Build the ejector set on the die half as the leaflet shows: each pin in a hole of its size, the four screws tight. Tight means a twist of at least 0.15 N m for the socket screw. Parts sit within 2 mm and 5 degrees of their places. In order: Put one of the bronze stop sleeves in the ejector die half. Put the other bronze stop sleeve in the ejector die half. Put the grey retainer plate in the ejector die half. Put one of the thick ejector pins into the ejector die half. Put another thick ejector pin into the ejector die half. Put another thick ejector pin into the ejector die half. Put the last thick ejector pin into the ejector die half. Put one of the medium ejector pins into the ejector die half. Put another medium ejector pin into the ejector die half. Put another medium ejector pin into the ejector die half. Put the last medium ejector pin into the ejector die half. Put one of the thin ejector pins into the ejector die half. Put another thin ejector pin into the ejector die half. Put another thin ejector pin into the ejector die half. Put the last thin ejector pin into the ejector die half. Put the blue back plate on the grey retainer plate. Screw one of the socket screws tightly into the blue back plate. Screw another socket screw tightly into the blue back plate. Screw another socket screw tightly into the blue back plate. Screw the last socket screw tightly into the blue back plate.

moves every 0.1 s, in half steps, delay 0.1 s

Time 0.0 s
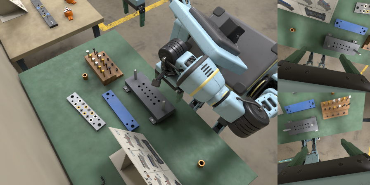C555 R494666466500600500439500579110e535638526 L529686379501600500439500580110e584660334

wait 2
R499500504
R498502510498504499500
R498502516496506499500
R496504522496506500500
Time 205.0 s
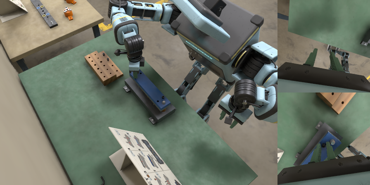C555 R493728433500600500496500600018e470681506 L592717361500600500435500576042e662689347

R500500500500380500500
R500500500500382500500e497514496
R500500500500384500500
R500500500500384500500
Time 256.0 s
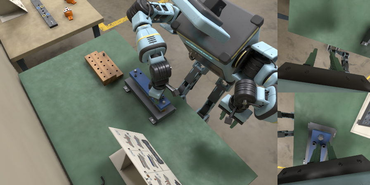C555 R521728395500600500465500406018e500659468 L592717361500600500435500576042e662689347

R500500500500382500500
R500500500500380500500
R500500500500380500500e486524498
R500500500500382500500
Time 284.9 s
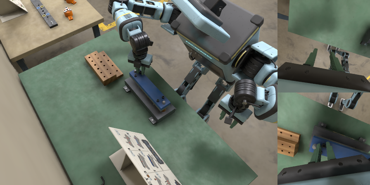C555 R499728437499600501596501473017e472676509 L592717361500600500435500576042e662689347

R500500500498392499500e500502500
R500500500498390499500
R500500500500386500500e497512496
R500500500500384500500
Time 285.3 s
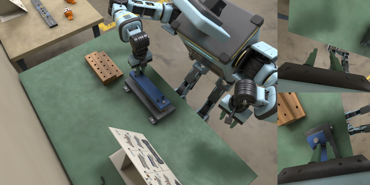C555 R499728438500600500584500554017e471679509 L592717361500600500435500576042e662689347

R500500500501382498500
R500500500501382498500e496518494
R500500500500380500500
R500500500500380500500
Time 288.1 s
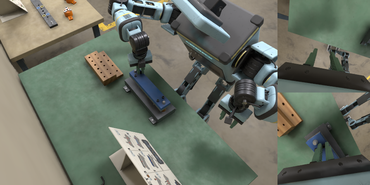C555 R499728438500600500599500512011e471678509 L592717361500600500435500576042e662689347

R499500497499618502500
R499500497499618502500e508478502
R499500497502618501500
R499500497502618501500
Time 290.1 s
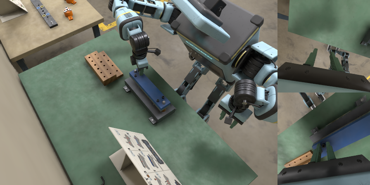C555 R499728438500600500540500408017e473673510 L592717361500600500435500576042e662689347

R498500499500382500500e495516497
R500500500499382497500
R500500500499384497500e496514498
R500500500500388500500e499504497
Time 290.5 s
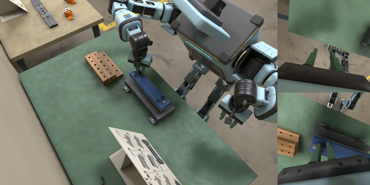C555 R499728438500600500596500474017e471677509 L592717361500600500435500576042e662689347

R501498498500394500500
R501500498500392500500
R500502500500386500500e496514500
R500500500498382499500
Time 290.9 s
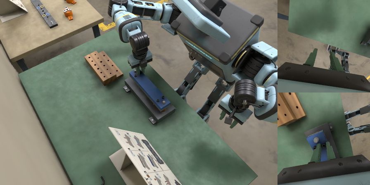C555 R499728437500600501584500554017e470680508 L592717361500600500435500576042e662689347

R500498500499382497500
R500500500501382498500e496518494
R500502500500382500500
R500500500500384500500
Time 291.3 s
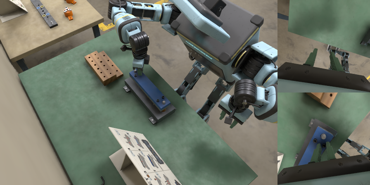C555 R499728438500600500510500600017e470683508 L592717361500600500435500576042e662689347

R500500500500382500500e497514496
R500500500500382500500
R500500500500382500500
R500500500501380498500e498514495
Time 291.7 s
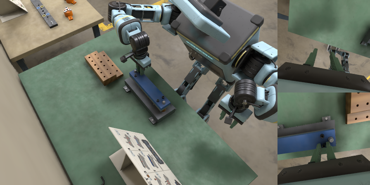C555 R499728438499600500429499570017e469687507 L592717361500600500435500576042e662689347

R498500499501382498500
R500500500500418500500
R500500500500466500500
R500500500
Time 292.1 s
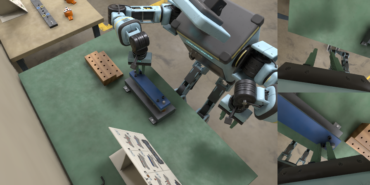C555 R499728438500600501400500507017e469690506 L592717361500600500435500576042e662688347

hold
R500500500500502500483
R500500500500536500500e504468511
R500500500499584502500
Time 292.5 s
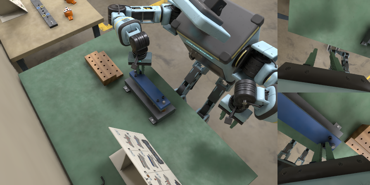C555 R499728437500600501401500510011e469690506 L592717361500600500435500576042e662688347

R500500500499612502500e505472509
R500500500500618500500
R500502500500618500500
R500502500500618500500e505480504
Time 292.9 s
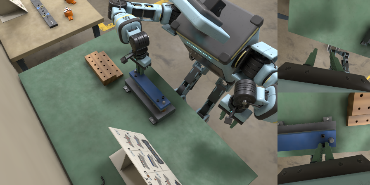C555 R499728438500600500440499580011e470684508 L592717361500600500435500576042e662689347

R500502500500618500500
R501502498500618500500
R501502498502618501500e506478501
R501502498502618501500
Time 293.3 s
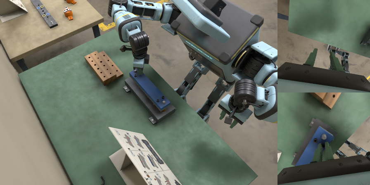C555 R499728438500600500525500597011e470680509 L592717361500600500435500576042e662689347

R501502498499614502500
R501502498499606502500
R501502498500606500500
R501502498500612500500
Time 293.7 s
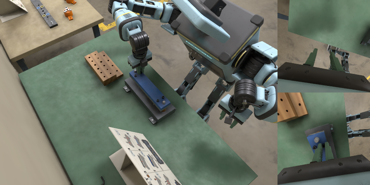C555 R499728438500600500589500545011e471676509 L592717361500600500435500576042e662689347

R499502497499616502500
R499502497502618501500
R499502497502620501500e509476500
R499502497501620503500
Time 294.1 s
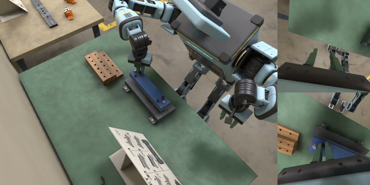C555 R500728438500600501592500460011e472673510 L592717361500600500435500576042e662689347

R499502497501618503500
R498502499499616502500e511476501
R496502498499618502500
R496502498501620503500
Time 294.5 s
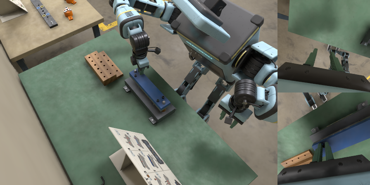C555 R500728438500600500526500403011e474668510 L592717361500600500435500576042e662689347

R498502499502620501500e516470499
R497502501502618501500
R497502501502596501500
R497502501502548501500
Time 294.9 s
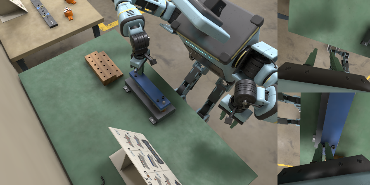C555 R500728437500600500442500418011e477662511 L592717361500600500435500576042e662689347

R497502501502514501500
hold
hold
R497502501500448500510e483532499
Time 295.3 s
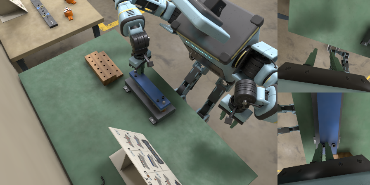C555 R500728437500600500432500427011e478661510 L592717361500600500435500576042e662689347

R497502501500398500507
R497502501500382500500
R500500500500380500500
R502500501500382500500e489524499
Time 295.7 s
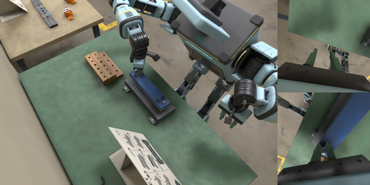C555 R499728438500600500496500400018e475668510 L592717361500600500435500576042e662689347

R500500500500382500500
R500500500500382500500e493520497
R500500500500382500500
R500500500498382499500e494518499
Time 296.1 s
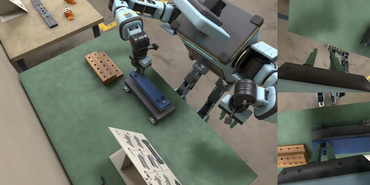C555 R499728438499600501576501434018e473673510 L592717361500600500435500576042e662689347

R500500500499382497500
R500500500501388498500
R501500498500394500500e496510498
R501500498500392500500e499504497
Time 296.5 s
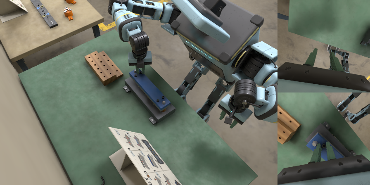C555 R499728438500600500599500515018e471677509 L592717361500600500435500576042e662689347

R500500500500386500500
R500500500500384500500e495518497
R498500499498382499500
R500502500501380498500e496514500
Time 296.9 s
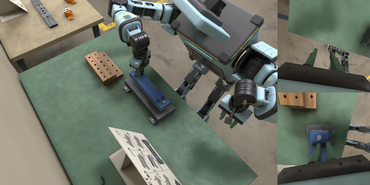C555 R499728438499600500553500585018e470680508 L592717361500600500435500576042e662689347

R500502500501382498500
R501500498500382500500
R500500500500382500500e496514498
R500500500500380500500
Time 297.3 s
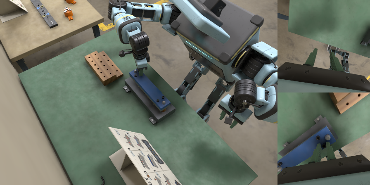C555 R499728437500600500466500594018e469684508 L592717361500600500435500576042e662689347

R500500500500382500500
R500500500501382498500e498514495
R500500500501384498500
R500500500500418500500
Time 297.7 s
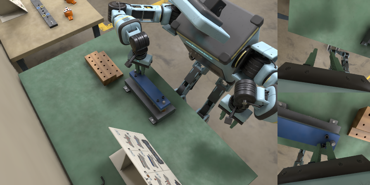C555 R499728437500600501405500532018e469687507 L592717361500600500435500576042e662689347

R500500500500466500500
hold
R500500500500500500500
R500500500500502500483
R500500500500536500500
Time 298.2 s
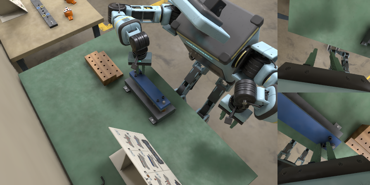C555 R499728437500600501400500506018e469689506 L592717361500600500435500576042e662689347

R500502500500584500500e502486505
R500502500500612500500
R500502500502618501500
R500502500502618501500e504482502
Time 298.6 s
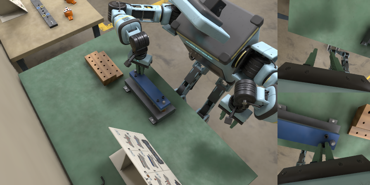C555 R499728437500600500417500556011e469687507 L592717361500600500435500576042e662689347

R500502500499618502500
R503502499499618502500
R503502499500618500500e505480504
R503502499500618500500
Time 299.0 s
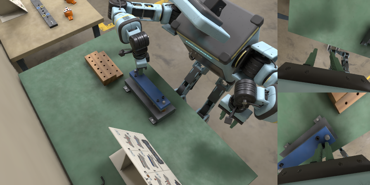C555 R499728438500600500492500600011e470683508 L592717361500600500435500576042e662689347

R503502499500618500500
R502502496500618500500e505484498
R502502496502618501500
R502502496500618500500e506480501
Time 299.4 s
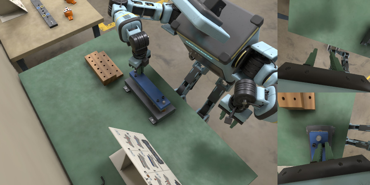C555 R499728438500600500573500568011e471679509 L592717361500600500435500576042e662689347

R502502496499618502500
R502502496499618502500e508476502
R500502496499618502500
R500502496499618502500
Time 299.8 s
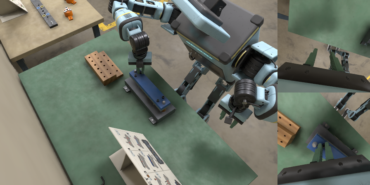C555 R499728438500600501599500485011e472675510 L592717361500600500435500576042e662689347

R500502496499620502500e509478500
R500502496499618502500
R499502497499618502500e511476501
R499502497502618501500
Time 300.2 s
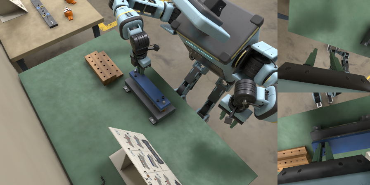C555 R500728438500600500550500413011e474670510 L592717361500600500435500576042e662689347

R499502497502618501500e513472500
R499502497501618503500
R498502499501618503500
R498502499500582500500
